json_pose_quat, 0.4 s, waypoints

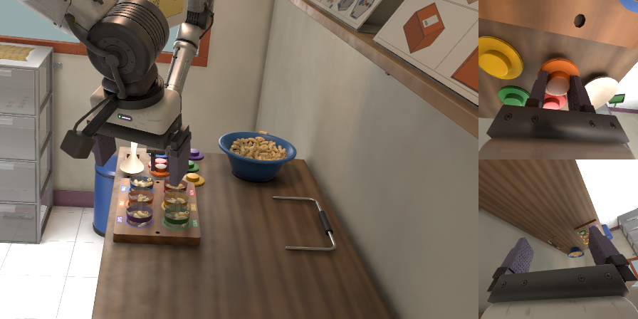R 255 -507 472, 2 31 -95, -100 7 0, 94. L -29 383 45, -1 0 -100, -93 -36 1, 36. Base. Camera 503 -1142 775, -17 91 -39, 96 24 13
{"right": {"position": [0.255, -0.507, 0.472], "rotation": [0.114, -0.673, 0.723, 0.108], "gripper": 0.094}, "left": {"position": [-0.029, 0.383, 0.045], "rotation": [0.002, 0.824, -0.567, -0.002], "gripper": 0.036}, "base": [0.000, 0.000, 0.000]}

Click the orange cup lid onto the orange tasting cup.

{"left": {"position": [-0.025, 0.355, 0.111], "rotation": [-0.001, 0.824, -0.567, 0.000], "gripper": 0.034}}
